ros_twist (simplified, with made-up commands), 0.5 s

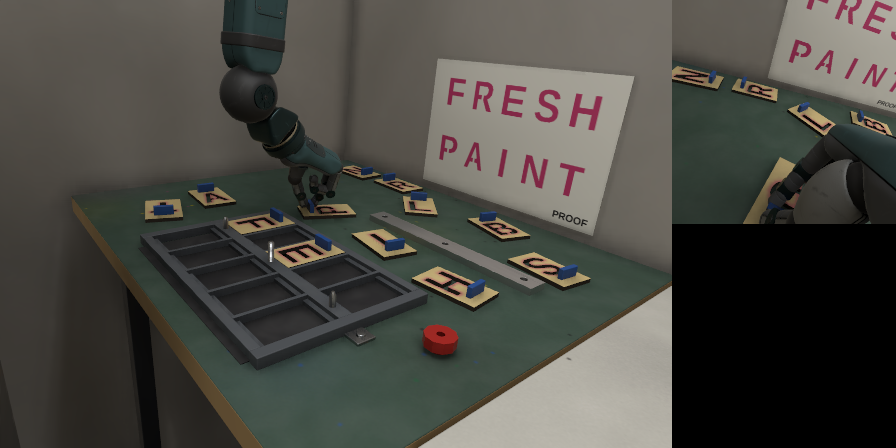R 457 -280 22, 36 16 -92, 40 -91 0, 0, tips 15 35 124, 16 53 125, 6 44 66. Base. Camera -320 -415 285, 93 11 -36, 14 -99 5

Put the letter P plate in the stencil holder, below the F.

twist: {linear: {x: -0.006, y: -0.002, z: -0.003}, angular: {x: -0.20, y: 0.33, z: 0.45}}
gripper: {position: 0.000}
thumb: {thumb_x: 0.000, thumb_y: 0.000, thumb_z: 0.000}
index: {index_x: 0.000, index_y: 0.000, index_z: 0.000}
middle: {middle_x: 0.000, middle_y: 0.002, middle_z: -0.004}
cmd_vel: {linear: {x: 0.000, y: 0.000}, angular: {z: 0.000}}
